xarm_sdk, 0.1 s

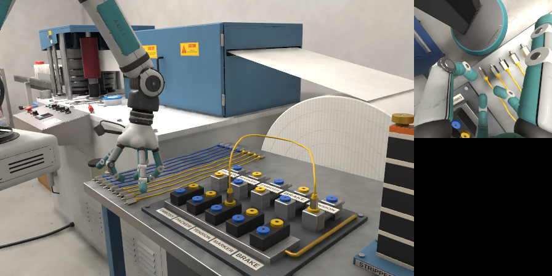R 323 -153 859, -25 8 -97, 92 -30 -26, 41, tips 0 -29 133, 113 -37 129, 17 23 132, -17 23 132, -112 -37 130. Base. Camera -289 -756 1189, 82 50 -26, 51 -86 -3
arm.set_servo_cartesian([323.4, -152.7, 858.9, -164.8, 0.1, 72.0])
arm.set_gripper_position(219)
arm.move_thumb(0.0, -28.9, 132.6)
arm.move_index(112.7, -36.6, 129.3)
arm.move_middle(16.7, 22.8, 132.3)
arm.move_ring(-16.7, 22.6, 132.0)
arm.move_little(-112.1, -36.6, 129.9)
base.move(0.0, 0.0, 0.0)

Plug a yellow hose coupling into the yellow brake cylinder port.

arm.set_servo_cartesian([323.4, -152.8, 843.3, -165.1, 0.1, 72.2])
arm.set_gripper_position(220)
arm.move_thumb(0.0, -29.0, 133.1)
arm.move_index(113.5, -36.6, 129.2)
arm.move_middle(16.8, 23.0, 132.4)
arm.move_ring(-16.8, 22.7, 132.1)
arm.move_little(-113.1, -37.0, 128.9)
base.move(-0.2, 0.2, 0.0)
